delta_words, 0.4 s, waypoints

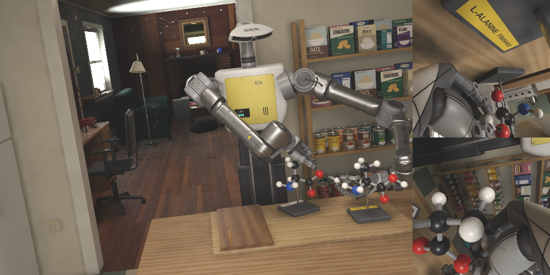R 334 468 1650, 69 72 -1, 7 -5 100, 13, tips 16 36 134, 25 65 136, 7 65 135, -11 44 71. L 428 540 1639, -89 -45 3, 40 -82 -40, 12, tips 16 -35 134, 26 -62 135, 6 -64 135, -11 -46 60. Base. Camera 648, -2 19 98, 99 12 0

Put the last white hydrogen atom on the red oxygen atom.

R right 2 down 10 near 2t500500500r500500500 L left 9 down 1 near 1 tipnear 1 cw 1 tipleft 2 close 12t500486495i498507497m500506497r500500500 B500500500
